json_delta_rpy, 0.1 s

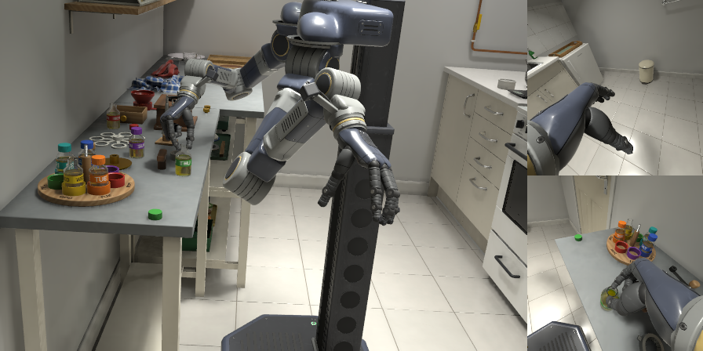R 385 9 84, -25 35 -90, 81 58 0, 9, tips 15 29 124, 15 61 126, 7 44 69, -10 40 61, -21 39 56. L 63 645 185, 24 34 -91, 64 -76 -12, 96, tips 15 12 123, 21 -106 124, 4 -106 125, -13 -107 122, -28 -104 102. Base. Camera 289 1512 546, -8 -94 -34, -100 6 7

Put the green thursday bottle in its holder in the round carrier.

{"right": {"position": {"x": 0.0, "y": 0.1, "z": 0.6}, "grip": 0.00}}
